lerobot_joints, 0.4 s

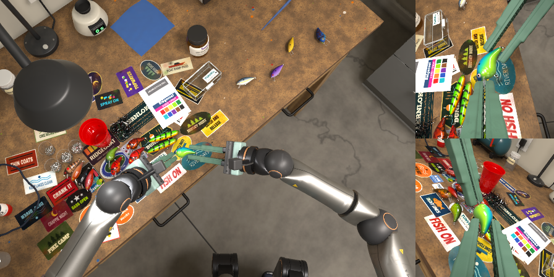R joints 71 -6 -68 69 -97 39 -39, 483 272 126, 14 91 -40, 96 -3 28, 15. L joints -18 94 25 115 -77 54 -27, 463 330 126, 54 -38 -75, -72 -67 -19, 1. Torso joints 321. Camera 292 219 982, 26 2 -97, 8 -100 0
{"right_j1.pos": 70.7, "right_j2.pos": -5.6, "right_j3.pos": -68.2, "right_j4.pos": 69.0, "right_j5.pos": -97.2, "right_j6.pos": 39.5, "right_j7.pos": -38.9, "right_grip.pos": 19, "left_j1.pos": -18.0, "left_j2.pos": 93.8, "left_j3.pos": 25.4, "left_j4.pos": 114.8, "left_j5.pos": -76.8, "left_j6.pos": 54.1, "left_j7.pos": -26.6, "left_grip.pos": 2, "t1.pos": 321.3}

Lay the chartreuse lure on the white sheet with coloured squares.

{"right_j1.pos": 70.7, "right_j2.pos": -5.5, "right_j3.pos": -68.3, "right_j4.pos": 69.3, "right_j5.pos": -97.5, "right_j6.pos": 39.4, "right_j7.pos": -38.5, "right_grip.pos": 35, "left_j1.pos": -18.0, "left_j2.pos": 93.8, "left_j3.pos": 25.4, "left_j4.pos": 114.7, "left_j5.pos": -76.9, "left_j6.pos": 54.0, "left_j7.pos": -26.5, "left_grip.pos": 0, "t1.pos": 321.3}
